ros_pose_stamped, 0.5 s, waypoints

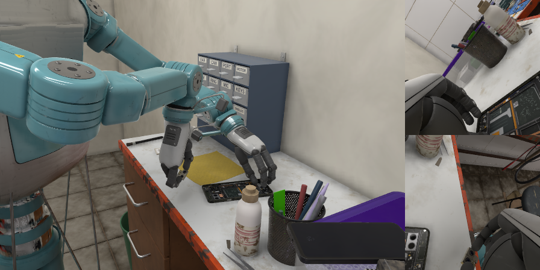R 427 68 55, -1 46 -89, -15 -88 -46, 11, tips 18 28 107, 18 64 108, 6 44 63. L 594 159 25, 37 -9 -93, -72 61 -34, 22, tips 15 -28 124, 21 -65 125, 4 -65 125. Camera 655 -542 398, -27 90 -35, 96 29 1
right_pose: {position: {x: 0.4274, y: 0.0681, z: 0.0548}, orientation: {x: -0.969, y: 0.070, z: 0.020, w: 0.237}}
right_gripper: {position: 0.0111}
right_thumb: {thumb_x: 0.0178, thumb_y: 0.0281, thumb_z: 0.1069}
right_index: {index_x: 0.0176, index_y: 0.0641, index_z: 0.1079}
right_middle: {middle_x: 0.0062, middle_y: 0.0444, middle_z: 0.0631}
left_pose: {position: {x: 0.5936, y: 0.1594, z: 0.0251}, orientation: {x: -0.426, y: 0.884, z: -0.122, w: 0.148}}
left_gripper: {position: 0.0225}
left_thumb: {thumb_x: 0.0151, thumb_y: -0.0280, thumb_z: 0.1244}
left_index: {index_x: 0.0211, index_y: -0.0654, index_z: 0.1251}
left_middle: {middle_x: 0.0042, middle_y: -0.0655, middle_z: 0.1253}

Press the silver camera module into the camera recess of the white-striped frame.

right_pose: {position: {x: 0.4494, y: 0.0707, z: 0.0625}, orientation: {x: -0.864, y: 0.413, z: 0.102, w: 0.269}}
right_gripper: {position: 0.0000}
right_thumb: {thumb_x: 0.0177, thumb_y: 0.0330, thumb_z: 0.1044}
right_index: {index_x: 0.0187, index_y: 0.0573, index_z: 0.1049}
right_middle: {middle_x: 0.0063, middle_y: 0.0445, middle_z: 0.0631}
left_pose: {position: {x: 0.5934, y: 0.1605, z: 0.0217}, orientation: {x: -0.427, y: 0.884, z: -0.121, w: 0.147}}
left_gripper: {position: 0.0260}
left_thumb: {thumb_x: 0.0152, thumb_y: -0.0238, thumb_z: 0.1258}
left_index: {index_x: 0.0210, index_y: -0.0657, index_z: 0.1251}
left_middle: {middle_x: 0.0042, middle_y: -0.0657, middle_z: 0.1253}
